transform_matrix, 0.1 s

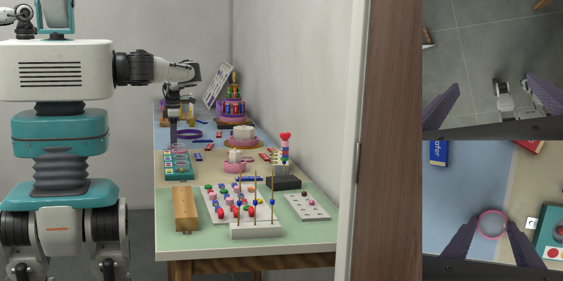R 591 -364 15, 0 0 -100, -100 0 0, 58. L 406 172 312, 0 0 -100, 0 -100 0, 128. Base. Camera -1486 -282 556, 96 -11 -24, -12 -99 0
right matrix: 0.003 -1.000 -0.002 0.591 -1.000 -0.003 0.001 -0.364 -0.001 0.002 -1.000 0.015; gripper: 0.058
left matrix: 1.000 0.002 0.000 0.406 0.002 -1.000 -0.001 0.172 0.000 0.001 -1.000 0.312; gripper: 0.128
base: 0.000 0.000 0.000

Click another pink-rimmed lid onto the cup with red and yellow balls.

right matrix: 0.003 -1.000 -0.001 0.590 -1.000 -0.003 0.001 -0.365 -0.001 0.001 -1.000 0.040; gripper: 0.052
